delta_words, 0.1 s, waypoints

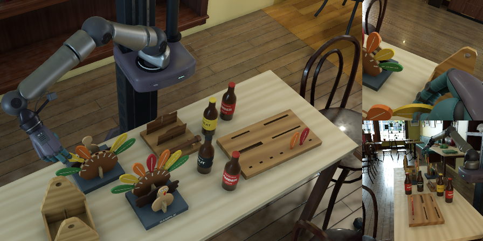R -314 1178 928, 31 93 18, 55 -2 -83, 1, tips 15 39 125, 24 56 126, 7 55 125, -10 43 56, -22 42 51. Base. Camera 1401, 4 73 68, 100 -5 0

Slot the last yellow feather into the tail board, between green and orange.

R left 16 down 27 away 12 tipright 1 close 1t502515495i499493498m499494497r500500500l501500500 B500500500
